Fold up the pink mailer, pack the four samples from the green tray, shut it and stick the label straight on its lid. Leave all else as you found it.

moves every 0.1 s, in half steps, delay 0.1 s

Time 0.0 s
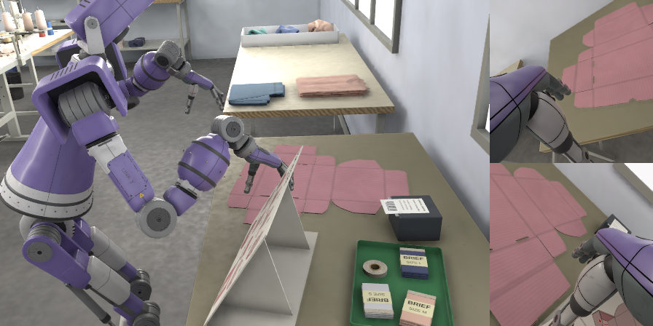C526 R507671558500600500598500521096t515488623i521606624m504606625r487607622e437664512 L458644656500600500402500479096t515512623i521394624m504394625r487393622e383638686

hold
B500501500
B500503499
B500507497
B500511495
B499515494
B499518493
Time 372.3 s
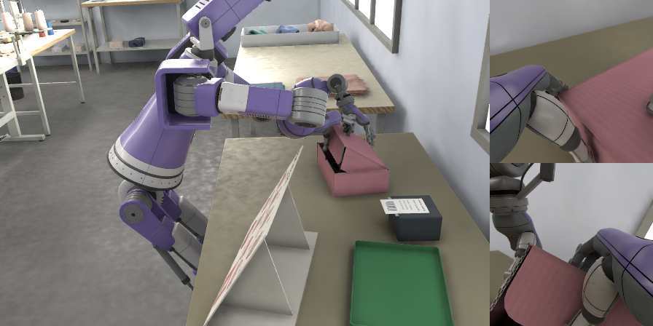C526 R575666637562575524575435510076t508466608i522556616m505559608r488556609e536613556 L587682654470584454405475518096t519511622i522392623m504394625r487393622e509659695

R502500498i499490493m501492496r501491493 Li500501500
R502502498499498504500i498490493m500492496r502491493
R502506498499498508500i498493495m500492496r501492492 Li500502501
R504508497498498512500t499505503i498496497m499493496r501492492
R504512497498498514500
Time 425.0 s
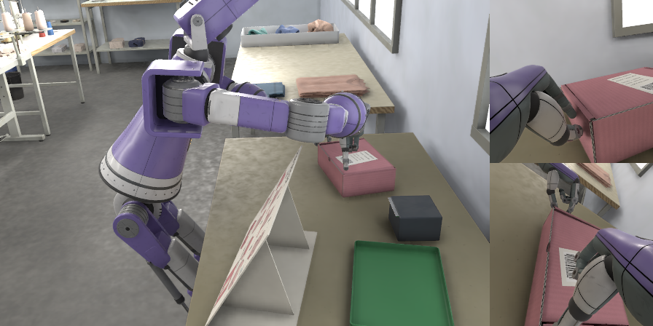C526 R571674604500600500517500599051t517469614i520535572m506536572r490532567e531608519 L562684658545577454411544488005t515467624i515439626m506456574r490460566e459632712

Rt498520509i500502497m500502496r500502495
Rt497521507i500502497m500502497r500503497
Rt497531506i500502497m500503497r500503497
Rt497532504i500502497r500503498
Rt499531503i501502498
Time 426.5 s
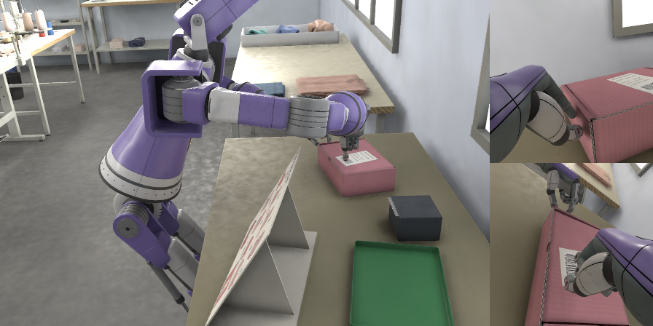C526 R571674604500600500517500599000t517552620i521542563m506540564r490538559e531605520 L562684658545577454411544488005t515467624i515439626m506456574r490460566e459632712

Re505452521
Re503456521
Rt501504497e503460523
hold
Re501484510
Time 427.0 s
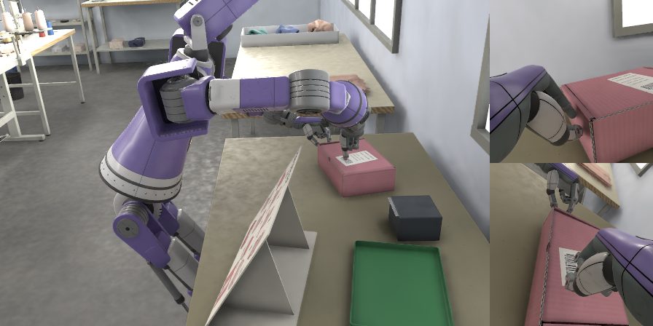C526 R571674604500600500517500598000t518555617i521542563m506540564r490538559e533592525 L562684658545577454411544488005t515467624i515439626m506456574r490460566e459632712

Rt501504498
hold
hold
R502502498504500499500t501503498
R504504499508502497500 L502500498
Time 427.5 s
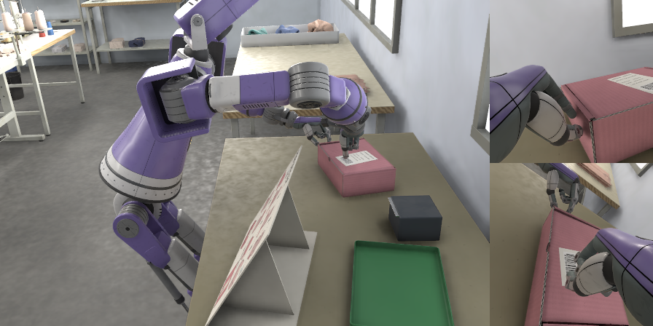C526 R571674604500600500517500598000t518556616i521542563m506540564r490538559e533590527 L562684658545577454411544488005t515467624i515439626m506456574r490460566e459632712

R508506497514502498500
R510508497519502496500t501503498 L502500498
R511510495519502496500 L502500498
R510510497519502496500
R508510497514502498500
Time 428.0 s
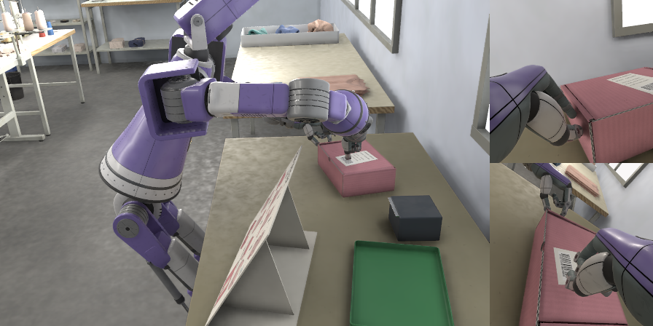C526 R573675604503599513519487597000t518557615i521542563m506540564r490538559e531598520 L563684657544577454411544488005t515467624i515439626m506456574r490460566e460632712

R506514499508502497500
R504514501504502499500 L500500500
R500514502t501503498
R498510502
R499506504
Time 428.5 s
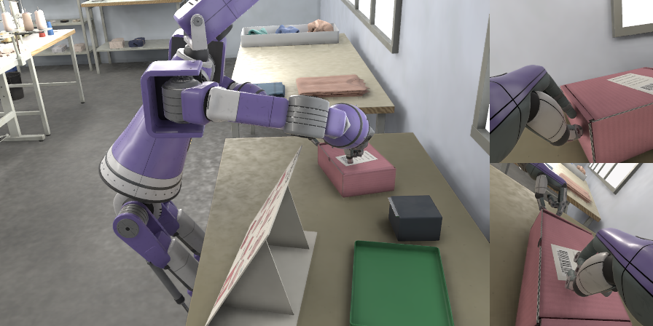C526 R575679604504598520520479596000t519557615i521542563m506540564r490538559e530606517 L563684657545577454411544488005t515467624i515439626m506456574r490460566e460632712

R499502506
R497502508
R497500508
R499500508
R499500508
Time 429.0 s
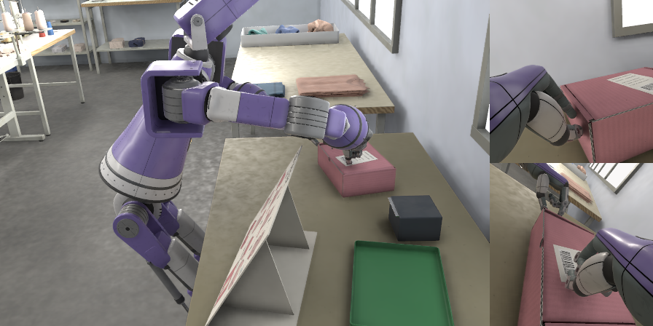C526 R574680606504598520520479596000t519558614i521542563m506540564r490538559e531606518 L563684657545577454411544488005t515467624i515439626m506456574r490460566e460632712

R499500508
R497500508
R497500508
R497500506
R499500506
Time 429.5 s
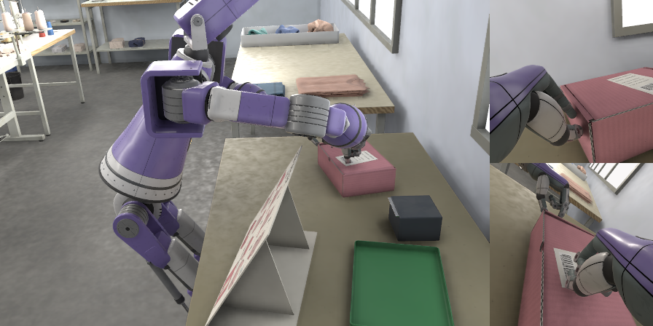C526 R574680608504598520520479596000t519558614i521542563m506540564r490538559e531606520 L563684657545577454411544488005t515467624i515439626m506456574r490460566e460632712

R499500508
R499500508
R497500508
R497500506
hold
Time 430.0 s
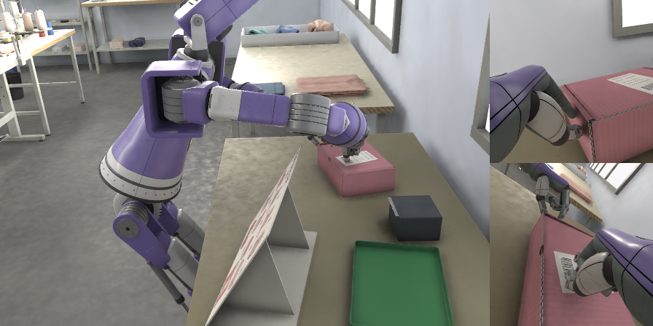C526 R573679610504598520520480596000t519558614i521542563m506540564r490538559e532605521 L563684657545577454411544488005t515467624i515439626m506456574r490460566e460632712

R500500502
R500500502
hold
hold
R501498494498498500500
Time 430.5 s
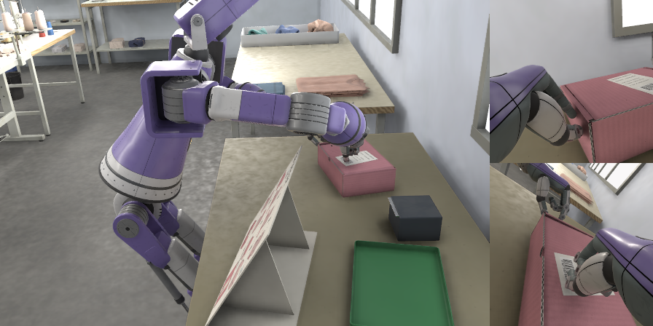C526 R573679610504598520520480596000t519558614i521542563m506540564r490538559e532605522 L563684657545577454411544488005t515467624i515439626m506456574r490460566e460632712

R504498486494498501500
R507498479488498502500
R505498476483498504500
R508496473483496504500e504468513
R507498475486496502500e503474510
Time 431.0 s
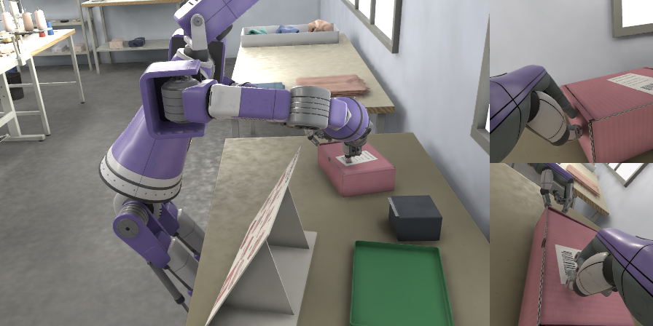C526 R574679605502599511518489598000t519558614i521542563m506540564r490538559e532602522 L563684657545577454411544488005t515467624i515439626m506456574r490460566e460632712

R505504480488498502500e503488508
R502510488e501498504
R501514494496500499500e501504504
R500512500e501508504
Rt501503498e501506504
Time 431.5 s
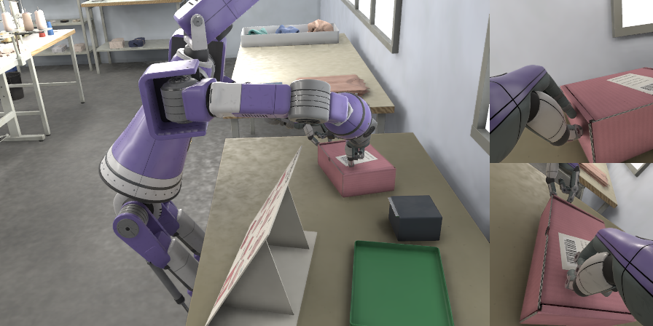C526 R575680601501600503517496598000t519558614i521542563m506540564r490538559e533599524 L563684657545577454411544488005t515467624i515439626m506456574r490460566e460632712

R497510504t501501498
R497510508t500499499
R497508510
R497506510t500500499
R497506510t500502498
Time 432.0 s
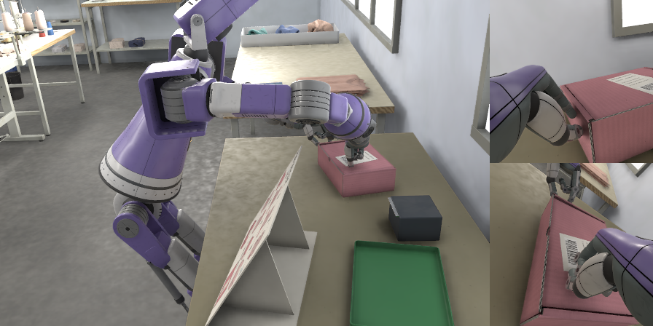C526 R575681602501600503517496598000t518559611i521542563m506540564r490538559e533599525 L563684657545577454411544488005t515467624i515439626m506456574r490460566e460632712

R496504512t501504497
R496504512t502507495
R496504514t503510493 Li500499499
R496504514t504513491 L501500496500502500500
R494502515t505516489
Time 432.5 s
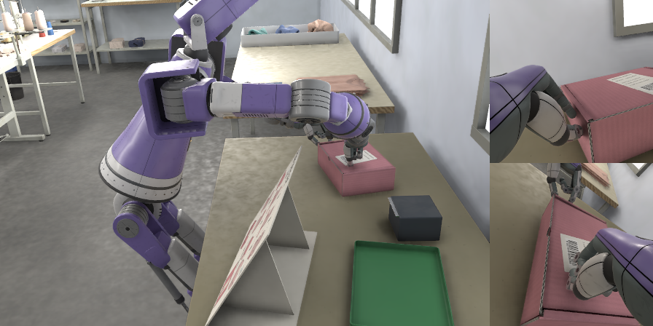C526 R574682604501600503517497598000t518559610i521542563m506540564r490538559e533599526 L563684658545577454411544487005t515467624i515439625m506456574r490460566e459632712

R494502517t506518487
R493502519t506520486
R493504519t507520485 Li500501501
Rt507521485
Rt506520486
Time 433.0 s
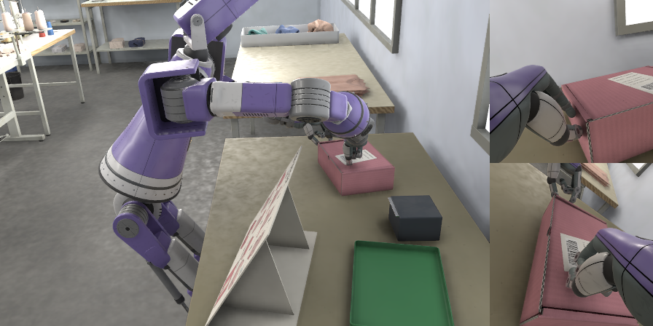C526 R574681605502600503517497598000t519560611i521542563m506540564r490538559e533599527 L563684659545577455411544487005t515467624i515438625m506456574r490460566e459631712

R492506517t506519487
R492506517500498502500t505517489
Rt505515491 Li500502500
Rt504512493
Rt503509495
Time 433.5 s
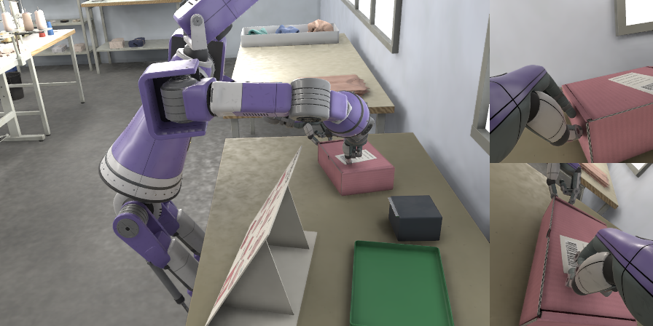C526 R574681605501600503517497598000t519560613i521543564m506540564r490538559e533599527 L563684659545577455411544487005t515467624i515438626m506456574r490460566e459631712

Rt502506497
R494510513t502503498
Rt502501499 Li501502499
R494512513t502501499
hold
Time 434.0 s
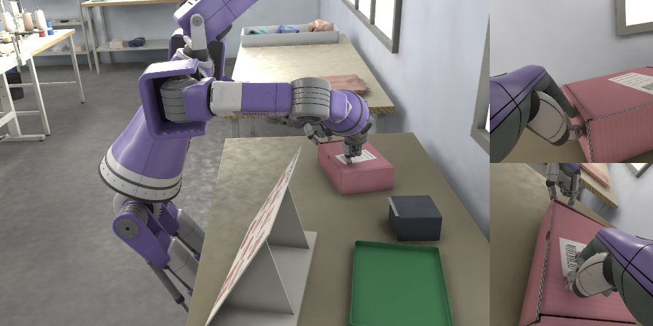C526 R574680606501600503517496598000t517556614i521542564m506540564r490538559e533599528 L563684659545577455411544487005t515467624i515438626m506456574r490460566e459631712

R492514511t504505497 Li501502499
R492514511t505508496
R492514513t505511494 Li501503499
Rt506514492
Rt507517490
Rt507520488
Rt507522487
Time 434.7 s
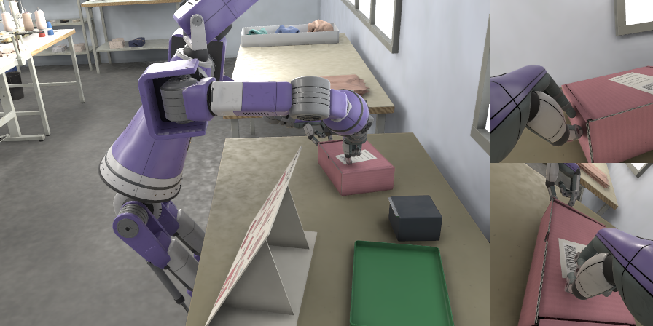C526 R574680607501600503517497598000t518554614i521542564m506540564r490538559e534598528 L563684659545577455411544487005t515467624i515438625m506456574r490460566e459631712

Rt507522487
Rt507522487
Rt506520488 Li501503500
R490514513t505518490
R493514509t504515492 Li501503500
R494514503t503511494
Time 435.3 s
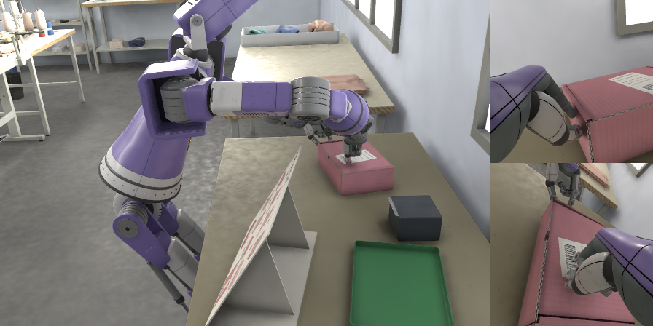C526 R574680606501600503517497598000t519558615i521543564m506540564r490538559e534598528 L563684659545577455411544487005t515467624i515439625m506456574r490460566e459631712

R494512497t503507496 Li501503499
R497512492t502503498
R498510486t501499500
R500508484t501496501e499498494
R500506484t500494501
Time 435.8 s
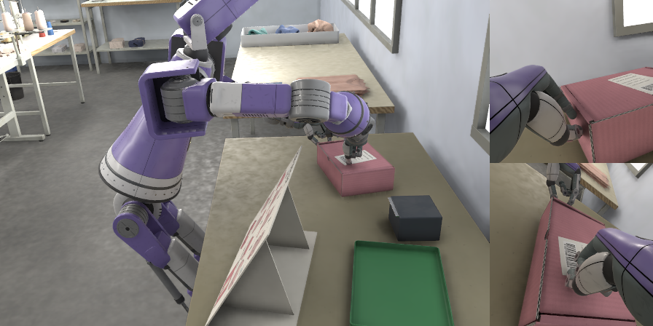C526 R574680604501600504517496599000t519559614i521543564m506540564r490538559e533599526 L563684658545577454411544488004t515467624i516441625m506456574r490460566e460632712

R502504486t500493501 Li500499500
R502502488 Li499498501
Rt500498499 Li499497501
Rt500503497
Rt501506496
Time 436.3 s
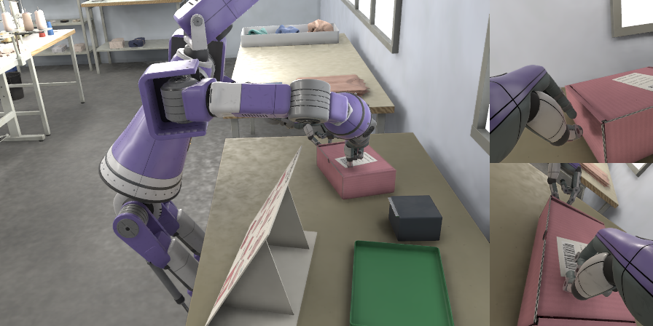C526 R574681601501600503517497599000t521554613i521542564m506540564r490538559e533599524 L563684657544577454411544488004t515467624i516440625m506456574r490460566e460632712

Rt501506497
hold
hold
hold
R500500502
hold
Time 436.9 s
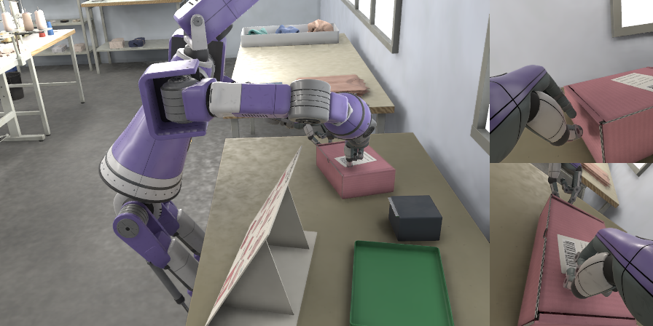C526 R574681601501600503517497599000t522558611i521542564m506540564r490538559e533599524 L563684657544577454411544488005t515467624i515439626m506456574r490460566e460632712

hold
hold
L500486500
L500470498
L504454488
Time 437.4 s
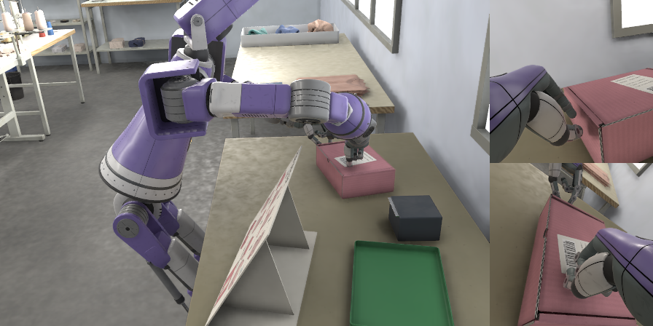C526 R574681601501600503517497599000t522558611i521542564m506540564r490538559e533599524 L563682657544577454411544488005t515467624i515439626m506456574r490460566e460631712

L508450473
L515462450
L520478430
L520496424
L518506430e538550473
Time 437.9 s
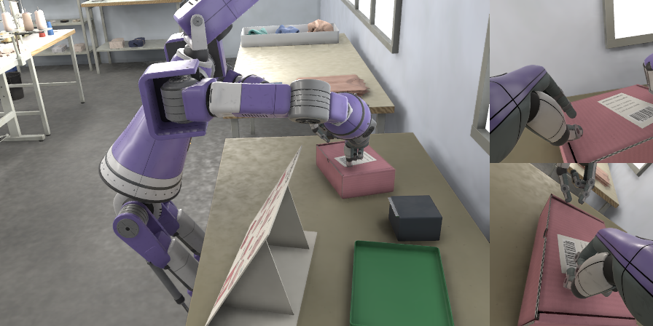C526 R574681601501600503517497599000t522558611i521542564m506540564r490538559e533599524 L566673645544577454411544488005t515467624i515439626m506456574r490460566e467628713

L513516451e525540477
L505522476e510528483
L501524492e502520488
L500520498
L500518500
